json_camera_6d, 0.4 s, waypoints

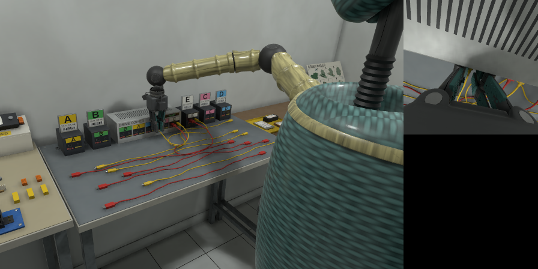R -200 -35 1356, -5 91 40, 80 -20 56, 16. Base. Camera 598, 6 -91 -41
{"arm": {"position": [-0.200, -0.035, 1.356], "rotation": [-0.594, -0.350, 0.724, 0.803, -0.205, 0.560], "gripper": 0.016}, "base": [0.000, 0.000, 0.000]}

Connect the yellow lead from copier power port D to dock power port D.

{"arm": {"position": [-0.197, -0.052, 1.348], "rotation": [-0.593, -0.365, 0.718, 0.803, -0.206, 0.559], "gripper": 0.016}, "base": [0.000, 0.000, 0.000]}
